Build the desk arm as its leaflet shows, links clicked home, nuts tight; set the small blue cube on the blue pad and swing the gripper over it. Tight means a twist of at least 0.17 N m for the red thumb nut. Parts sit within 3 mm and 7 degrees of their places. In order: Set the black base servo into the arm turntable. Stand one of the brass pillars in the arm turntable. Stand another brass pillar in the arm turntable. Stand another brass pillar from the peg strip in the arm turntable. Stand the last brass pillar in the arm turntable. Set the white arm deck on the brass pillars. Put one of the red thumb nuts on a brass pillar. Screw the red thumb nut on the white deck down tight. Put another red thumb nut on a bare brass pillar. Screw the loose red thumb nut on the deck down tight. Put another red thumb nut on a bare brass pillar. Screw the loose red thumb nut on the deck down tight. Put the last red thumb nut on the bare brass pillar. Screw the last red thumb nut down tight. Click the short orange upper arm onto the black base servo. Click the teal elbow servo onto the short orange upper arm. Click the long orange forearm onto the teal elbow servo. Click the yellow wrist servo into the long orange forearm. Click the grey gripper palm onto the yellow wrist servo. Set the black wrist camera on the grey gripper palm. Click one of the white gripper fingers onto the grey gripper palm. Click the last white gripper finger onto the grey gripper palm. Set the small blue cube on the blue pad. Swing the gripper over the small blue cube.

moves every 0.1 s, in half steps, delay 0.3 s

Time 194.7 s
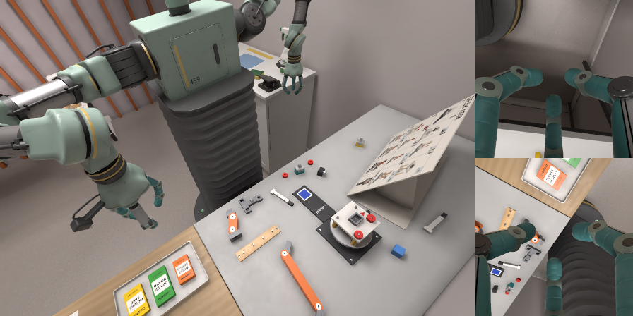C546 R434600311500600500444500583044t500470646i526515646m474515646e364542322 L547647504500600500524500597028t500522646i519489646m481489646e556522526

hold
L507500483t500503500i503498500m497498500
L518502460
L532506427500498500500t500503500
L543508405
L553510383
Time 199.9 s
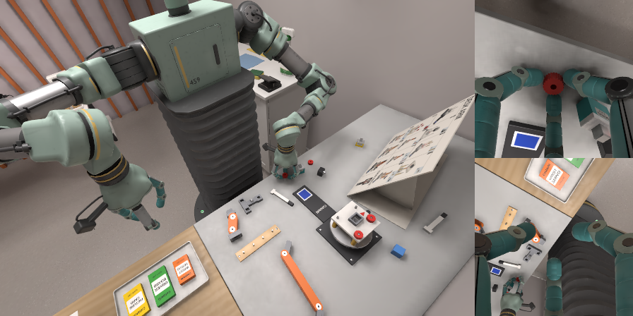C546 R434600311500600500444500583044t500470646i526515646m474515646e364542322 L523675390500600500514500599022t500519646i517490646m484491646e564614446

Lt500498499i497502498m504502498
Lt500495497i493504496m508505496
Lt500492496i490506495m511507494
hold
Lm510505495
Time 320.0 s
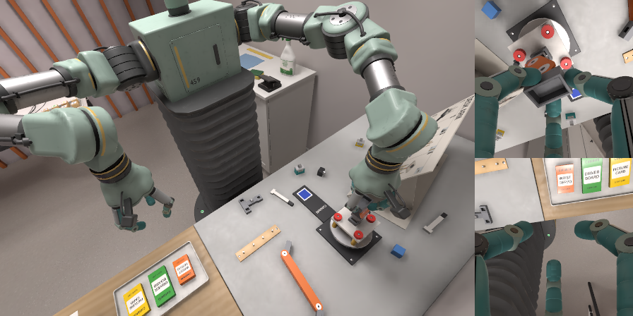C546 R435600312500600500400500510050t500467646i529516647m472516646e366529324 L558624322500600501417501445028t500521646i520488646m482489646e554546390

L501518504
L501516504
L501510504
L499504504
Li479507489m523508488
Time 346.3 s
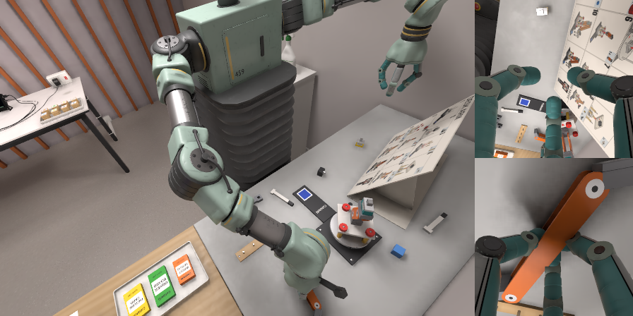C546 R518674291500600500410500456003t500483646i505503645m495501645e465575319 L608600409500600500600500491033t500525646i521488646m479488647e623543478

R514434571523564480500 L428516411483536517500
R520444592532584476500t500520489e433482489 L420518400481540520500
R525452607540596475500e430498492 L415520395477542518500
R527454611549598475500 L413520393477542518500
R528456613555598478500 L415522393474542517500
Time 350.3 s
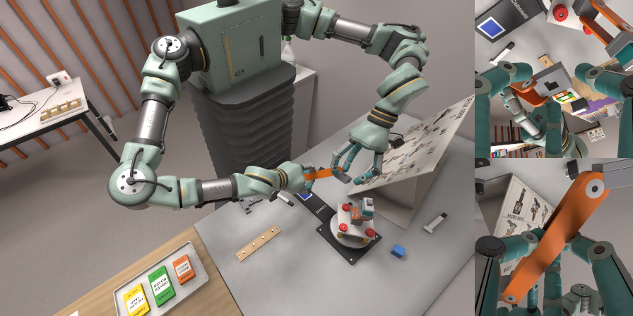C546 R537638359569555548485447583003t500483646i504503645m495501644e430584320 L557624345459586471557500418046t500531646i527484647m473484647e612575426

Lt500496500i496502500m505503500
Lt500496500i496502500m505503500
Lt500496500i496502500m505503500
Lt500496500i496502500m500500499
Lt500499500i498501500m503502499
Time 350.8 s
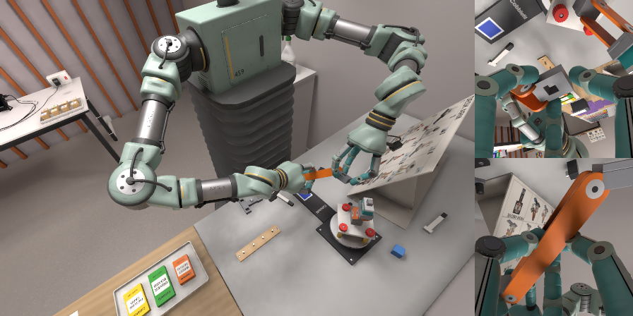C546 R536638359569555548485447583003t500483646i504503645m495501644e429584320 L557624345459586470558499418033t500525646i522487647m479488647e612575426

Lt500492496i488507494m514508493
Rm523490482 Lt500485493i480512489m523513488
Lt500485493i479512488m523513487
Li480510489m522512488
Lm521511488
Li480510489
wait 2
Rt500511495i488492492m512494492
Rt500501500i499500500m501500500
Rt500498500i501501500m499501500
Rt500498500i502501500m498501500
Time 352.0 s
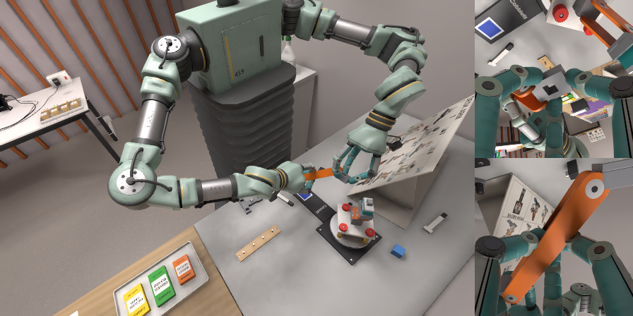C546 R536638359569555548485447583003t500483646i505503645m494501644e430584320 L557624345459586470558499418027t500522645i520490646m482490646e612575426

Rt500497499i503501499m497501499
Rt500493499i511506500m490506500
Rt500483499i523513500m482512501
Rt500485500i520511501m482512502 Li479509489m522510488
Rt500493500i513507501
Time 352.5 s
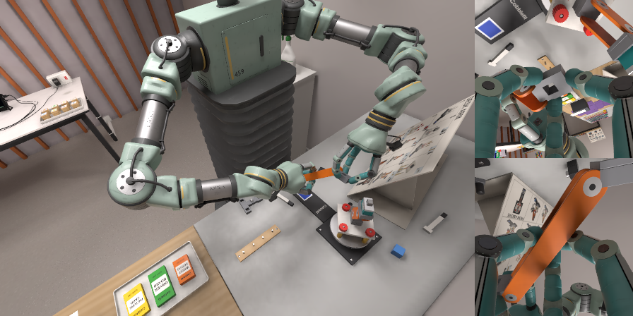C546 R536638359569555548485447583014t500477646i509506645m490504644e429584320 L557624345459586470558499418027t500522645i520490646m482490646e612575426

Rt500502500
R491492497 L499486496499506496500
R476480488 L501468484500516488500
R455462473496500503500m499501500 L504448465500534474500
R434448459492498503500 L506436442501552459500
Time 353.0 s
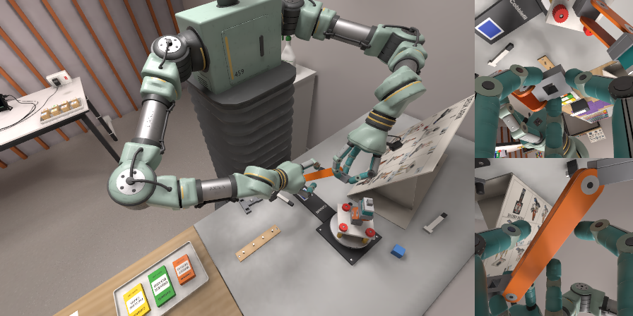C546 R536638358569555548485447583050t500466646i528516646m472516646e429584320 L557624345459586471557499418027t500521645i520490646m482490646e612575426

R416436446479492510500 L507434424503570449500
R398432436465482520500 L509444411506584442500t500484493i476510487m524512486
R389428432450474529500 L508456407511588443500t500482491i473511484m527514483
R385428431445470534500 L509468411515586449500t500480490i471513482m529515481
R385426431443466536500 L509488434516568461500
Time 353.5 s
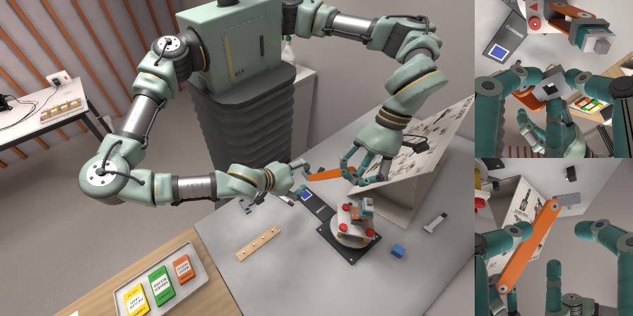C546 R522628349564563544484455588050t500467646i529516646m471517646e416572320 L559613332477596485519489402027t500521645i520489646m482490646e601560406

R384426429446464540500 L506516464510542476500t500481491
R384426429449462543500 L505530491
R387428430451460545500 L505524503t500484492i473512484m527514483
R391430434455460544500e488424512 Lt500488495i478509489m522511488
R398436438461462543500e492432512
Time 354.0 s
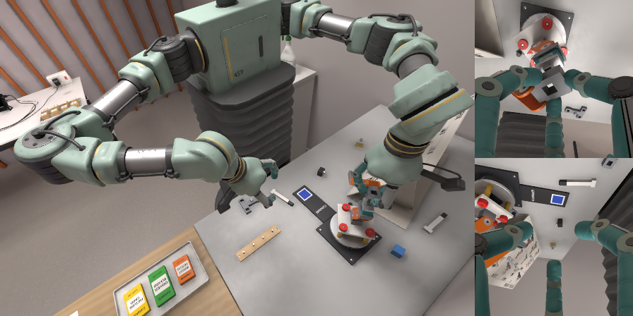C546 R496613332536590525469487594050t500467646i529516646m471517646e405551322 L561613319500600500472500404026t500520645i519489646m482490646e580556388

R412446446468468538500e498442511
R432458459477474530500
R457472473485482521500
R480484487
hold
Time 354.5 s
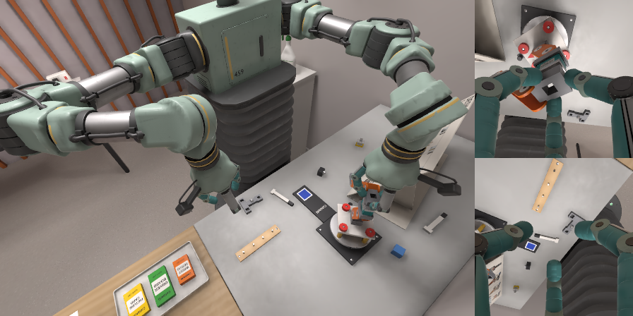C546 R474601318505600503447500585050t500467646i529516646m471517646e401538325 L561614319500600500472500404027t500521645i519489646m482490647e580557388

R498498502498500502500
R501498504498500502500 L501498504
hold
Lm523510487
hold
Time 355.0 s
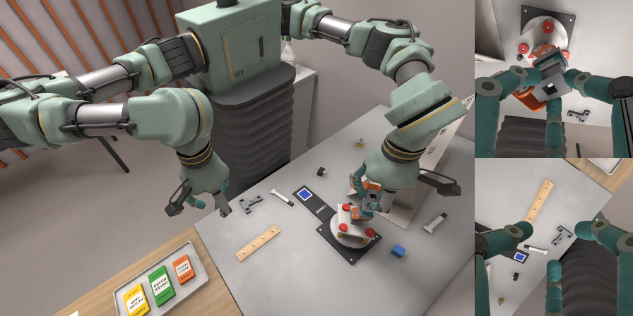C546 R471600316500600500443500582050t500467646i529516646m471517646e402536326 L562614319500600500472500404027t500521645i519489646m482490647e580557388

hold
R503498506 L501496506
R505498505
hold
hold
hold
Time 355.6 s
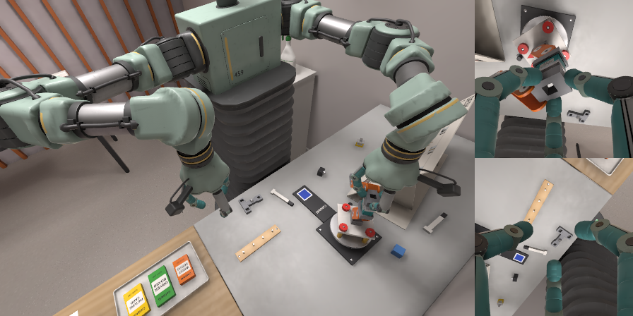C546 R472600316500600500443500582050t500467646i529516646m471517646e402536325 L562614319500600500472500404027t500521645i519489646m482489646e581557388

L499500504500500498500i477508488m523509488
L497504505
L497510505
L497514507
L499514506
L501514504
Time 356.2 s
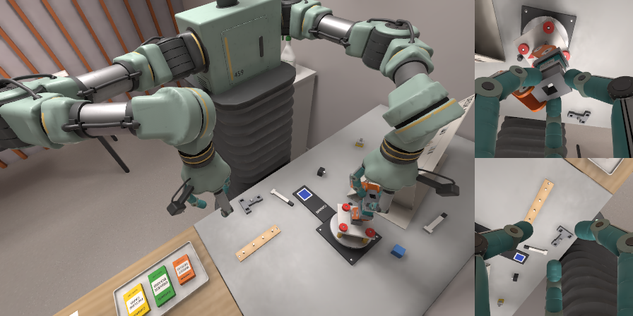C546 R472600316500600500443500582050t500467646i529516646m471517646e403536325 L561615319501600499472500404027t500520645i519488646m482489647e580557388

L499516504t500486494i475510486m526511485
L499520504t500484492i472512483m529513482
L499520506502500500500t500482491i470513481m531514480
hold
Lm530514481
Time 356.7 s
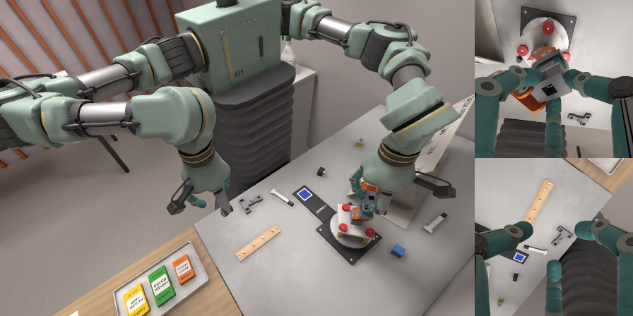C546 R472600316500600500443500582050t500467646i529516646m471517646e403536325 L561617319501600499472499404026t500520645i519489646m482489646e580559388

hold
hold
L499500506500498500500t500478488i466515477m534516476
Lt500474485i461518471m538519470
L499508506t500473484i460518469m539519468
